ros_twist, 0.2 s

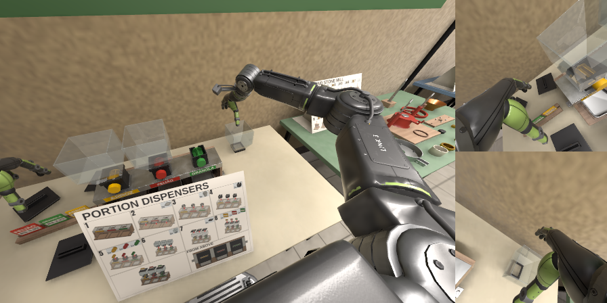R 649 -259 243, 0 0 -100, 100 2 0, 96, tips 15 -28 113, 21 122 114, 4 122 115, -12 123 111, -29 119 91. L 500 383 250, 0 0 -100, -100 1 0, 96, tips 15 13 123, 24 -106 124, 6 -107 125, -10 -40 66, -22 -39 60. Base. Head -21 45. Camera 99 -29 614, 66 -26 -71, -37 -93 0

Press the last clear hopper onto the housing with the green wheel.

right_twist: {linear: {x: 0.062, y: -0.170, z: -0.111}, angular: {x: 0.00, y: 0.00, z: 0.00}}
right_gripper: {position: 0.096}
right_thumb: {thumb_x: 0.000, thumb_y: 0.000, thumb_z: 0.000}
right_index: {index_x: 0.000, index_y: 0.000, index_z: 0.000}
right_middle: {middle_x: 0.000, middle_y: 0.000, middle_z: 0.000}
right_ring: {ring_x: 0.000, ring_y: 0.000, ring_z: 0.000}
right_little: {little_x: 0.000, little_y: 0.000, little_z: 0.000}
left_twist: {linear: {x: 0.000, y: 0.000, z: 0.000}, angular: {x: 0.00, y: 0.00, z: 0.00}}
left_gripper: {position: 0.096}
left_thumb: {thumb_x: 0.000, thumb_y: 0.000, thumb_z: 0.000}
left_index: {index_x: 0.000, index_y: 0.000, index_z: 0.000}
left_middle: {middle_x: 0.000, middle_y: 0.000, middle_z: 0.000}
left_ring: {ring_x: 0.000, ring_y: 0.000, ring_z: 0.000}
left_little: {little_x: 0.000, little_y: 0.000, little_z: 0.000}
cmd_vel: {linear: {x: 0.000, y: 0.000}, angular: {z: 0.00}}
head: {pan: 0.00, tilt: 0.00}
